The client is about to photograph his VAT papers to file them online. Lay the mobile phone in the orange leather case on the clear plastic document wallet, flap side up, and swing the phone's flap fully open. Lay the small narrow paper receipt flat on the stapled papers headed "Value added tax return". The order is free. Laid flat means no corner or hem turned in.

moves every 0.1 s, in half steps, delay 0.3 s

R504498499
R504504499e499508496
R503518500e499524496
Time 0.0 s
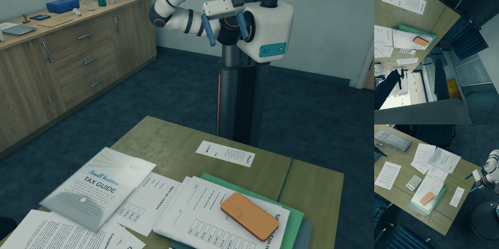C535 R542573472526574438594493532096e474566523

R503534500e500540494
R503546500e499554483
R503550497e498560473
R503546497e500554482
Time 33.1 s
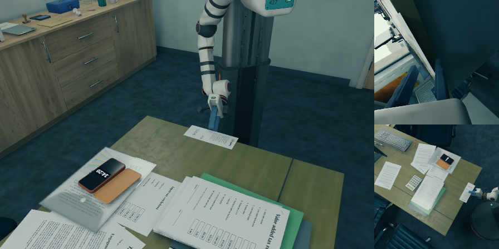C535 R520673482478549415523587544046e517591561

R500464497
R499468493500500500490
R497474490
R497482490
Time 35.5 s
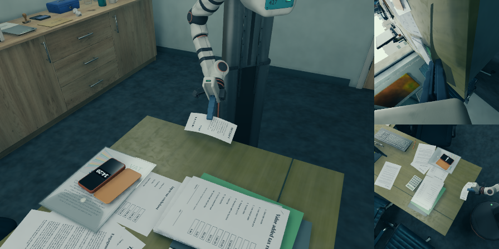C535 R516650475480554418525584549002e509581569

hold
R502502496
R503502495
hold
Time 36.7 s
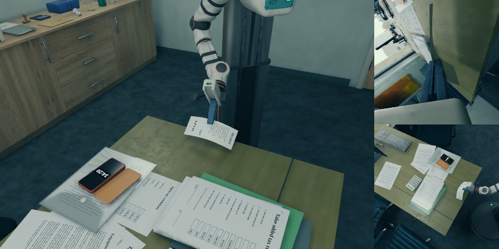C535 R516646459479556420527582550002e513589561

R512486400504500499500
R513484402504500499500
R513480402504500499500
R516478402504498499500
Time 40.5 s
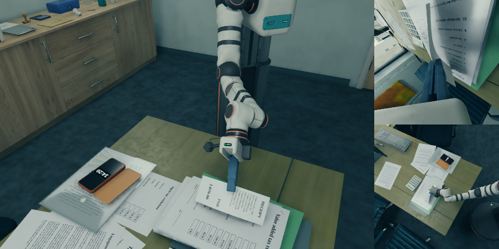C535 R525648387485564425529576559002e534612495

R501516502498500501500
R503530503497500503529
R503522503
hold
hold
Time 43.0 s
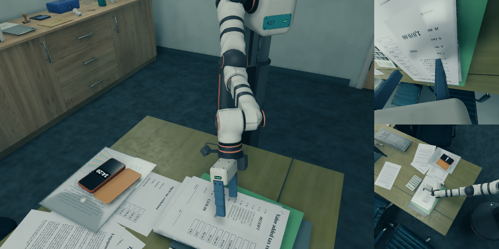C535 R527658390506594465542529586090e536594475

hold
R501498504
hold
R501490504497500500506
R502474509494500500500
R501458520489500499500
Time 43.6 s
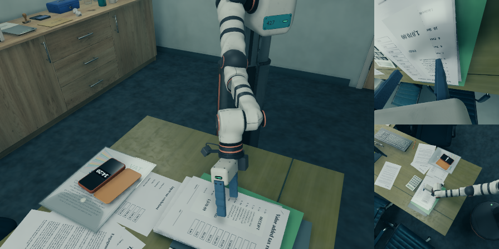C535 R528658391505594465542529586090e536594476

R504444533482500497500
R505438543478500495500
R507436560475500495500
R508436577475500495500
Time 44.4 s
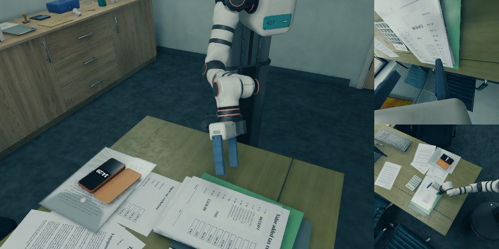C535 R529637408508581441544550575096e516614507

R508498543
R506502513
hold
hold
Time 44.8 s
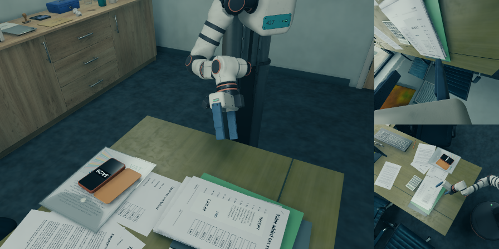C535 R531632426509576436544555571096e504612521

hold
hold
R500500500
R499500498
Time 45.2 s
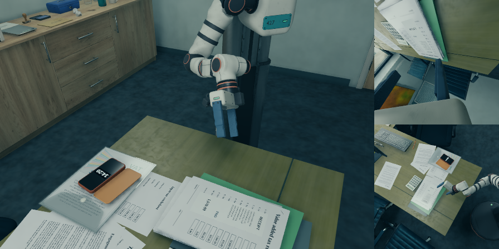C535 R531632426510577437544554572096e504612521

hold
hold
R501498502
hold
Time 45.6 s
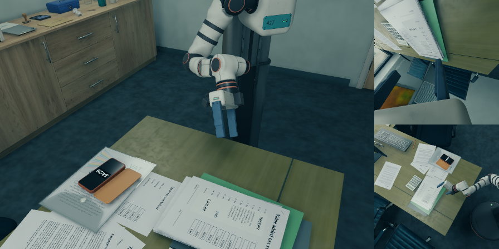C535 R531632426510577437544554572096e503611521

hold
hold
hold
hold
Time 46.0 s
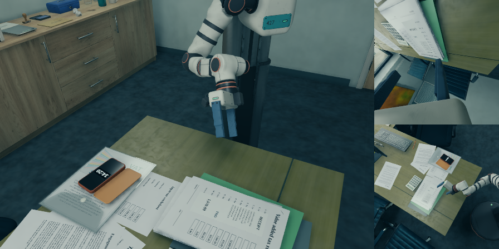C535 R530632426510577437544554572096e503611521

hold
hold
hold
hold
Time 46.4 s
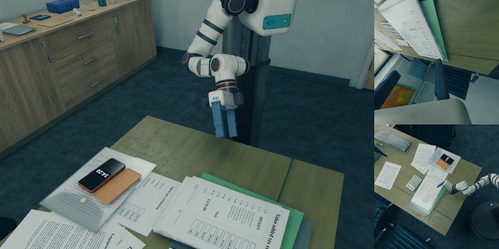C535 R530632426510577437544554572096e503611521

hold
hold
hold
hold
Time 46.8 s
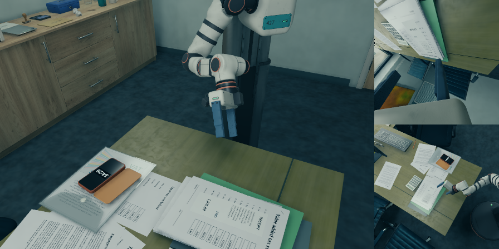C535 R530632426510577437544554572096e503611521

done
